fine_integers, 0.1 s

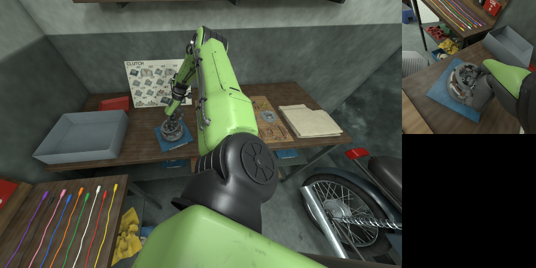R 415 -497 101, -22 -6 -97, 61 77 -19, 3, tips 18 33 107, 19 58 108, 6 44 65, -10 42 57. Base. Head -66 52. Camera 81 -69 662, 25 -56 -79, -91 -41 0
41521,-49688,10100,-9877,-27744,1987,275,1771,3329,10657,1877,5767,10831,634,4439,6458,-999,4214,5736,0,0,0,-11527,9089

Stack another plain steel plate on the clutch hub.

41550,-49642,9645,-9872,-27744,1966,0,1769,3604,10490,1891,5408,10590,634,4441,6449,-994,4135,5775,1,0,3,-11523,9089
